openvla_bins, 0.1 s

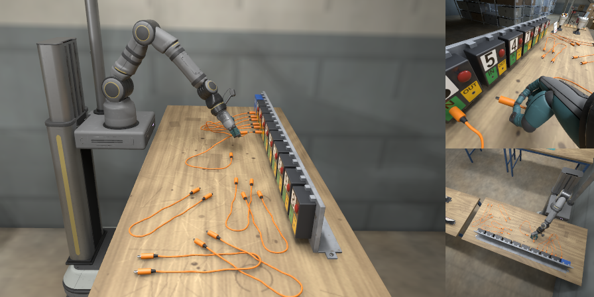R 65 -52 1399, 52 63 57, 15 59 -79, 0, tips 14 29 91, 16 44 92, 6 37 55. Base. Camera 1422, 3 -92 -40

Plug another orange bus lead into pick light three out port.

136 130 134 129 136 132 2 128 128 128 128 128 128 128 128 128 128 128 128
